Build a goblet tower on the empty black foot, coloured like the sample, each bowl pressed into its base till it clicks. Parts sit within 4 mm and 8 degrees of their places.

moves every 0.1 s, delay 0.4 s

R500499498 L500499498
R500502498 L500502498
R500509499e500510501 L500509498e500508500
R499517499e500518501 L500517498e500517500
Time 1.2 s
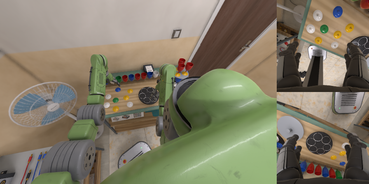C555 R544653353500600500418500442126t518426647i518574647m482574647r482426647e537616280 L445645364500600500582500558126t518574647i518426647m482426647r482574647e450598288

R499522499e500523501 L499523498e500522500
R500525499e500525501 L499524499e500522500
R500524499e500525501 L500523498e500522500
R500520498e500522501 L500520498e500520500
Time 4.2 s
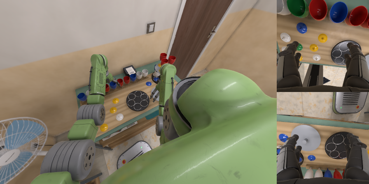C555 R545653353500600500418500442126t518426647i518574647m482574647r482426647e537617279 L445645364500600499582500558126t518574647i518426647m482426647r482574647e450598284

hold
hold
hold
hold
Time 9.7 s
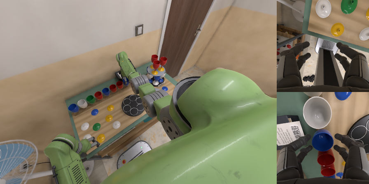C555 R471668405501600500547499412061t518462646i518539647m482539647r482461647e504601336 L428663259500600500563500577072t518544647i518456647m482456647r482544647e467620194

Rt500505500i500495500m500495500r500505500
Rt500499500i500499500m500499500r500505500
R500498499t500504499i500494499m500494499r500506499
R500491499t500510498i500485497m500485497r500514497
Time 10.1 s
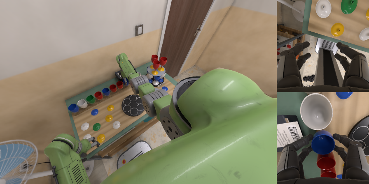C555 R471670405501600500547500412050t518467646i518534647m482534647r482467647e504601336 L428663258500600500563500577072t518544647i518456647m482456647r482544647e467620194

R500482498t500516496i500477494m500477494r500521494
R501469497t500515496m500478494r500522494
R501460493i500479494
R502458481r500521494
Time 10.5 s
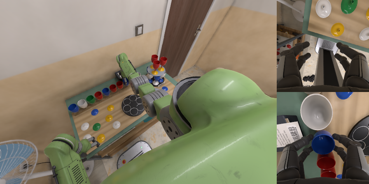C555 R471669405500600500547500412047t518469646i518532647m482532647r482469647e504601336 L428663258500600500563500577072t518544647i518456647m482456647r482544647e467620194

R502464467
R500479455
R498494448
R495502445
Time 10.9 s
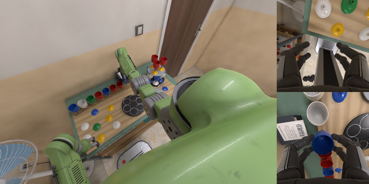C555 R471656403500600501547500412042t519471646i518529646m482529646r482471646e505600334 L428663258500600500563500577072t518544647i518456647m482456647r482544647e467620194

R493505446
R492507446
R491508446
R491508447
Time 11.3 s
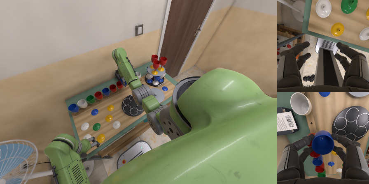C555 R471648384500600501547501412042t519471646i518529646m482529646r482471646e508606322 L428663259500600500563500577072t518544647i518456647m482456647r482544647e467620194

R491508447
R490507447
R490507447
R490508447
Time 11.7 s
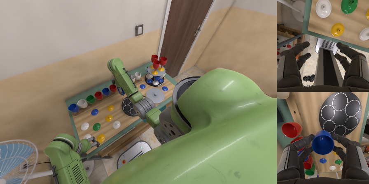C555 R467651361500600501547501412042t519471646i518529646m482529646r482471646e511613305 L428663259500600500563500577072t518544647i518456647m482456647r482544647e467620195

R490508446
R490507446
R491506447
R493505450
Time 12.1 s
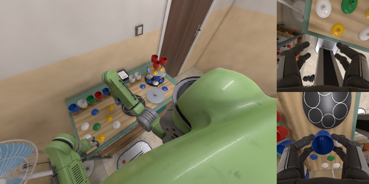C555 R462655336500600501547501412042t519471646i518529646m482529646r482471646e516619288 L428663259500600500563500577072t518544647i518456647m482456647r482544647e467620195

R494504456
R496506469
R498509483
R500509493
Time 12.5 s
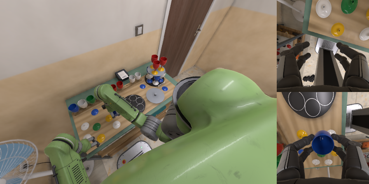C555 R458657314500600501547501412042t519471646i518529646m482529646r482471646e521622279 L428663259500600500563500577072t518544647i518456647m482456647r482544647e467620195

R501508498
hold
hold
hold
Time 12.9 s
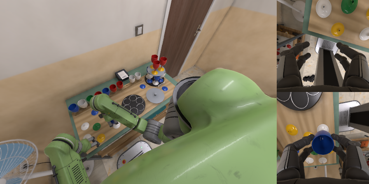C555 R457660305500600500547500412042t519471646i518529646m482529646r482471646e523625277 L428663259500600500563500577072t518544647i518456647m482456647r482544647e467620195

hold
R500500500
hold
R501503500
R501506501500500501500
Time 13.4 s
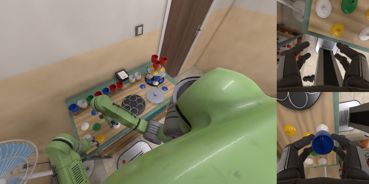C555 R457661305500600500547500412042t519471646i518529646m482529646r482471646e523626277 L428663259500600500563500577072t518544647i518456647m482456647r482544647e467620195

R501506501
R501504500e501500499
R501504499e501499499
R501506499e501501499
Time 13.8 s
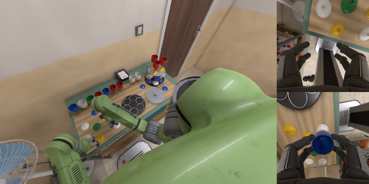C555 R457663305500600500547500412042t519471646i518529646m482529646r482471646e523627277 L428663259500600500563500577072t518544647i518456647m482456647r482544647e467620195

Re500501500
hold
hold
R501507500
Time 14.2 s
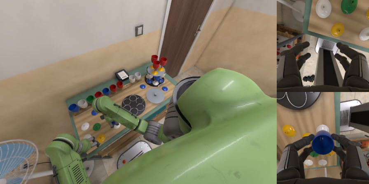C555 R457665305500600500547500412042t519471646i518529646m482529646r482471646e524628277 L428663259500600500563500577072t518544647i518456647m482456647r482544647e467620195

R501512499
R501515499e504503498 Le500501500
R502519500
R502518500
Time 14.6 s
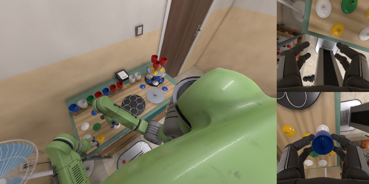C555 R456666305499600500547500412042t519471646i518529646m482529646r482471646e524628277 L428663259500600500563500577072t518544647i518456647m482456647r482544647e467620195

hold
hold
hold
R503508500
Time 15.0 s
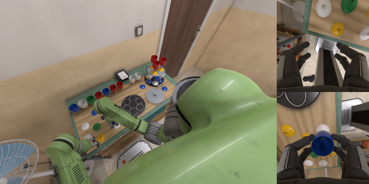C555 R455668306498600501547501412041t519472645i518529645m482528645r482471645e523629278 L428664259499600501563500577072t518544647i518456647m482456647r482544647e466621196

R503501500
R505492504
R509483509
R517478521
R525480533
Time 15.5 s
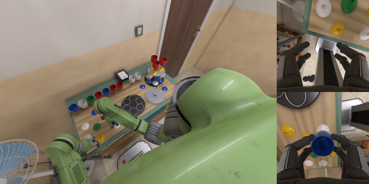C555 R456667305499600500547501412041t519472645i518529645m482528645r482471645e524629277 L428664259500600500563500577072t518544647i518456647m482456647r482544647e467621195

R529486541
R530493544
R530498545
R531500546
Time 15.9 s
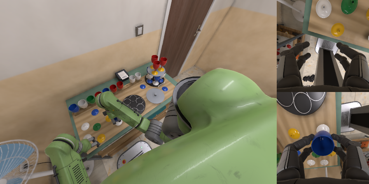C555 R463660314499600500547500412042t519472645i518529646m482528645r482471646e526623277 L428664259500600500563500577072t518544647i518456647m482456647r482544647e467621195

R533501545501499499500
R535502544
R537502541501500500500
R539501539
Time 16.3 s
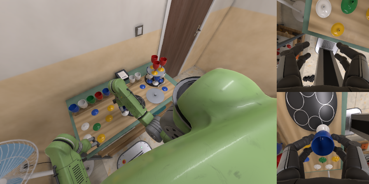C555 R476658334499600499547500412042t519472645i518529646m482528645r482471646e527620281 L428664259500600500563500577072t518544647i518456647m482456647r482544647e467621195

R540500534
R538500528
R527500518
R516501509
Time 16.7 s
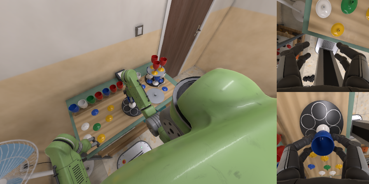C555 R492659352499600499547500412042t519472645i518529646m482528645r482471646e527619288 L428664259500600500563500577072t518544647i518456647m482456647r482544647e467621195

R507502503
R502502500
R500501499
hold
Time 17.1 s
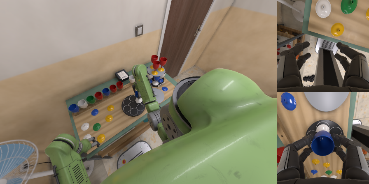C555 R503659360499600499547500412042t519472645i518529646m482528645r482471646e528618291 L428664259500600500563500577072t518544647i518456647m482456647r482544647e467621195

hold
R500500499
hold
R500502499500500501500
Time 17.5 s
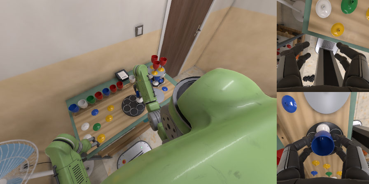C555 R505660361499600500547500412042t519472645i518529646m482528645r482471646e529619291 L428664259500600500563500577072t518544647i518456647m482456647r482544647e467621195

R501506499499500502500
R501509499499500503500
R501508499
R501505499
R500505499
R500505499
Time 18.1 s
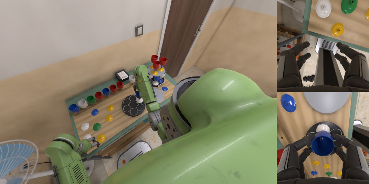C555 R505662361498600499548500412042t519472645i518529646m482528645r482471646e529620291 L428664259500600500563500577072t518544647i518456647m482456647r482544647e467621195

hold
hold
hold
R501502500t499509498i500485497m500486497r500515497
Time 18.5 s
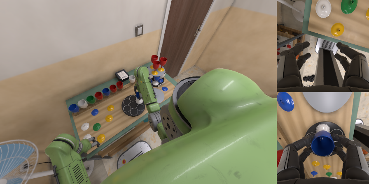C555 R504664361496600499547501412042t519472645i518529645m482529645r482471646e529621291 L428664259500600500563500577072t518544647i518456647m482456647r482544647e467621195

R501501499t500503499i500495499m500495499r500505499
Rt500499500i500501500m500501500r500499500
R500501499t500499500i500501500m500501500r500499500
Rt500498500i500501500m500501500r500499500
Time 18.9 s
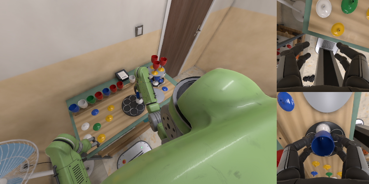C555 R504665361496600499547501412042t519472645i518529645m482529645r482471646e529621291 L428664259500600500563500577072t518544647i518456647m482456647r482544647e467621195

R501500499t500498500i500502500m500502500r500498500 L500499500
R500493499501500498500t500495500i500505500m500506500r500495500 L497499503500499500500
R499485499501500496500t499487500i500513500m500513500r500487500 L493499508500496500500
R495476498t499487501i500512501m500513501 L484499519500491500500
R489471497t499492501i500508501m500508501r500492501 L475499530500486500500
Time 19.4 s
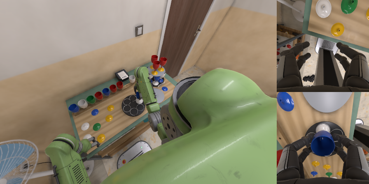C555 R505664361496600499547501412047t519469646i518532646m482531646r482468646e529621291 L428664259500600500563500577072t518544647i518456647m482456647r482544647e467621195

R477478492e494483501 L469498537501482500500
R466489486e492491497 L467498539501481500500
R464497476e493500491 L466498539500481500500e472500543
R468502466 L467498539501481500500e471498542
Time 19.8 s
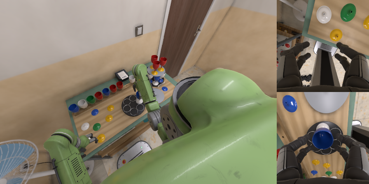C555 R502655361500600500547500412072t518456646i518544646m482544647r482456646e528616292 L421663267500600500553500585072t518544647i518456647m482456647r482544647e461623205

R481505458 L467498539501481501500
R496508452 L467498539501481501500
R509510452 L467497540501481501500
R517511454 L468498540501481501500
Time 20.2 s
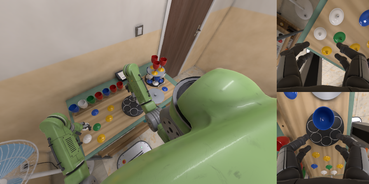C555 R490653352500600500547500412073t518456647i518544647m482544647r482456647e526614289 L409663282501600499530501595072t518544647i518456647m482456647r482544647e452623219

R523512456 L467498540501481501500
R527512458 L467498541501481501500
R528510462 L467498541501481501500
R526508467 L468499539502481501500
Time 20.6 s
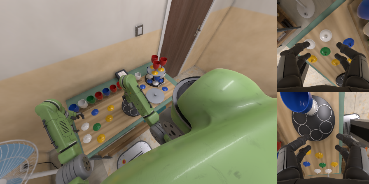C555 R489656333500600501547501412073t518456647i518544647m482544647r482456647e532618277 L394662300501600499502501600072t518544647i518456647m482456647r482544647e439621238

R519506477 L469499538502482502500
R510503488 L472499534501484501500
R504501495 L481499524501488501500
R502500498 L490501513502493501500
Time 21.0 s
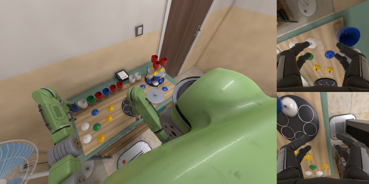C555 R500661316499600501547501412073t518456647i518544647m482544647r482456647e545621260 L379662318501600499473501596072t518544647i518456647m482456647r482544647e425616255

L497504505
L500503500
hold
L500500499
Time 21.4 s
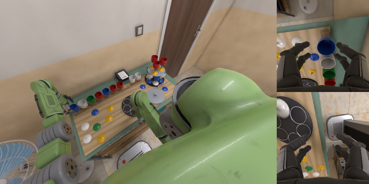C555 R504662311500600500547500412073t518456647i518544647m482544647r482456647e551621253 L369662330501600499453501588072t518544647i518456647m482456647r482544647e415604269

hold
hold
hold
hold
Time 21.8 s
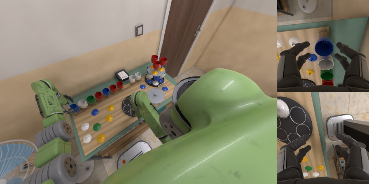C555 R504662311500600500547500412073t518456647i518544647m482544647r482456647e550621253 L368663331500600500453500588072t518544647i518456647m482456647r482544647e414605269

R501501499
L502498499
hold
L501499499
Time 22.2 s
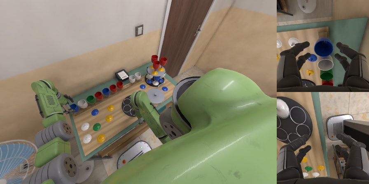C555 R504662311500600500547500412073t518456647i518544647m482544647r482456647e550621253 L368663331500600500453500588072t518544647i518456647m482456647r482544647e414605269

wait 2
L501506501t500495500i500505500m500505500r500495500
L501513502
L501515502499500500500t500495500i500505500m500505500r500495500
L501513501t500495500i500505500m500505500r500495500
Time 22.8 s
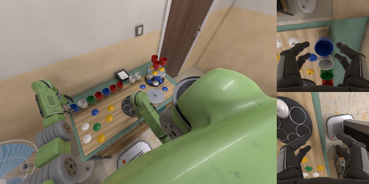C555 R504662311500600500547500412073t518456647i518544647m482544647r482456647e550621253 L368663331500600500453500588072t518544647i518456647m482456647r482544647e415605269

L501509500t500495500i500505500m500505500r500495500
L501506498t500495500i500505500m500505500r500495500
L501502499501500501500t500495500i500505500m500505500r500495500
L501500499t500495500i500505500m500505500r500495500
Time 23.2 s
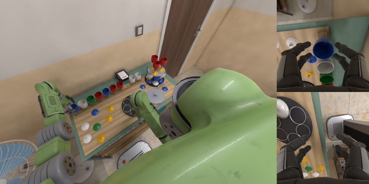C555 R504662311500600500547500412073t518456647i518544647m482544647r482456647e550621253 L368668332500600499453501588062t518539647i518461647m482461647r482539647e414605270

Lt500495500i500505500m500505500r500495500
Lt500501500i500501500m500501500r500495500
L501498499t500495499i500508499m500508499r500492499
L501492499t500489497i500517496m500517496r500485496
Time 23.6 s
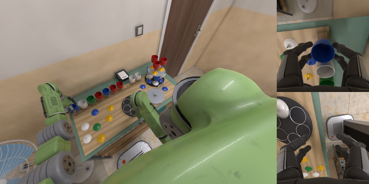C555 R504662311500600500547500412073t518456647i518544647m482544647r482456647e550621253 L369671332499600500453500588051t518533647i518466647m482466647r482534647e415606270

L501485499t500483495i500524493m500524493r500478493
L501480498i500522494
L503480496t500485496m500521494
L508487488r500480495
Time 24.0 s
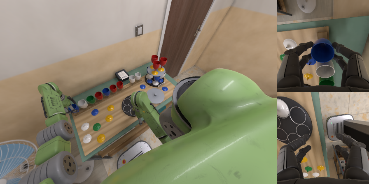C555 R504662311500600500547500412073t518456647i518544647m482544647r482456647e550621253 L369670332499600500453500588048t518531647i518468647m482468647r482532647e415606270

L515496479
L523500469r500481495
L529499462
L532498459
